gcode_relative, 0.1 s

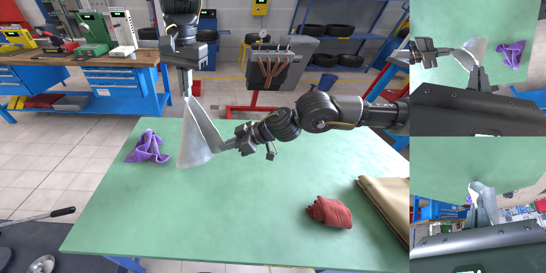R 526 -69 981, 25 70 -66, -95 32 -2, 3. L 548 52 1181, 0 0 -100, 44 90 0, 2. Base. Head 0 42. Camera 134 0 1382, 74 0 -67, 0 -100 0

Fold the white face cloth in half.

T1 G91 G1 X-1.8 Y-8.2 Z1.8 A-1.6 B0.2 C0.6 S0.0
T2 G91 G1 X-1.7 Y-1.6 Z-2.6 A-0.2 B0.0 C-2.2 S0.0
